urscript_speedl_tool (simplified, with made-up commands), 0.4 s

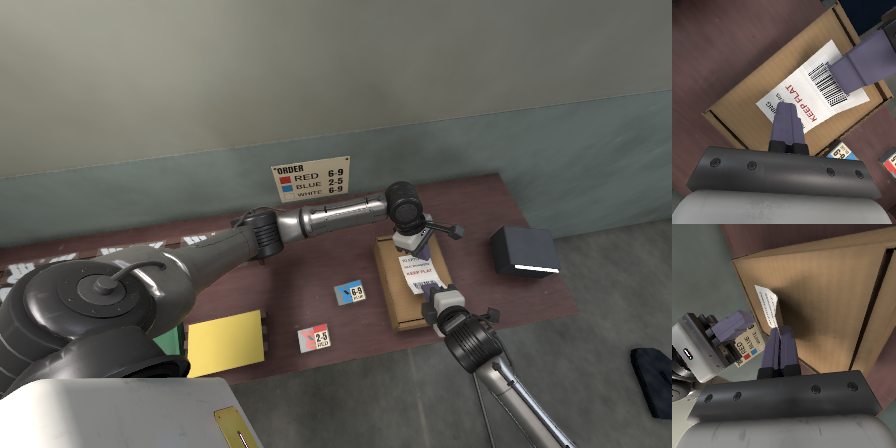R 227 663 182, -12 64 76, 10 77 -63, 0. L 217 654 273, 42 85 -33, -63 0 -78, 0. Base. Camera 777, 0 88 48, 100 0 0

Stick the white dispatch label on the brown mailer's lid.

right: speedl(in_tool([0.000, 0.021, 0.008, 0.00, 0.00, 0.00]), a=5)
right: rq_move(255)
left: speedl(in_tool([-0.020, 0.015, 0.064, 0.00, 0.00, 0.00]), a=5)
left: rq_move(255)
set_base([0.000, 0.000, 0.000])
